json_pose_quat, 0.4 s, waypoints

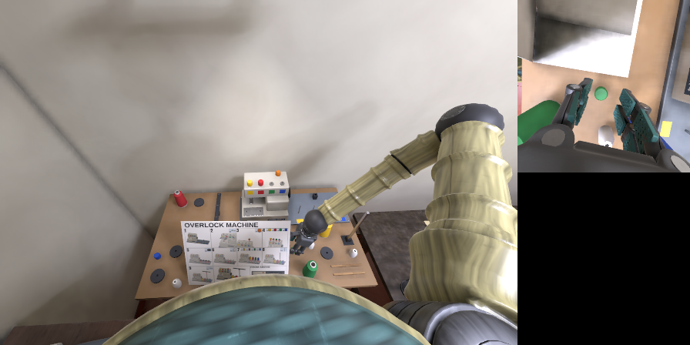R 455 -264 59, 7 19 -98, 94 -34 0, 49. Base. Head -13 46. Camera 129 -18 922, 68 -16 -72, -22 -97 0
{"arm": {"position": [0.455, -0.264, 0.059], "rotation": [0.058, -0.814, -0.572, -0.086], "gripper": 0.049}, "base": [0.000, 0.000, 0.000], "head": [-0.226, 0.800]}

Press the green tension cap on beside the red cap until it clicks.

{"arm": {"position": [0.452, -0.262, 0.049]}}
